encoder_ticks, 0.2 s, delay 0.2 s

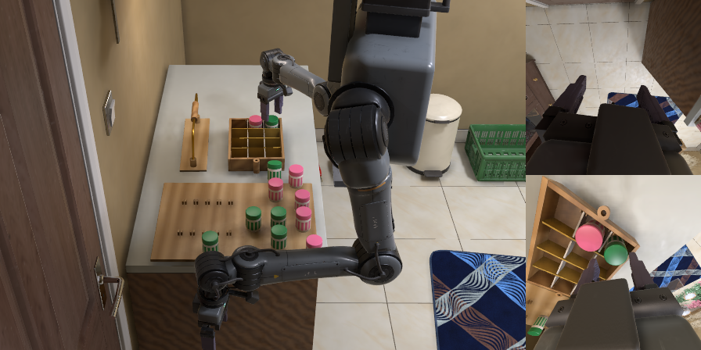R joints 15 17 47 64 2 -86 -20, 377 -641 949, 0 0 -100, -52 -85 0, 56. L joints -17 -5 17 113 7 -95 -24, 310 343 972, 0 0 -100, 0 -100 0, 94. Torso joints 670. Base. Camera -6 1328 2253, 16 -77 -62, -98 -21 1
2223,2240,2583,2773,2073,1068,1822,56,1850,1994,2238,3333,2126,967,1772,94,670,0,0,2048

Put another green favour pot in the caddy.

2130,2128,2524,3013,2105,971,1870,59,1850,1994,2238,3333,2127,967,1773,94,670,0,0,2048
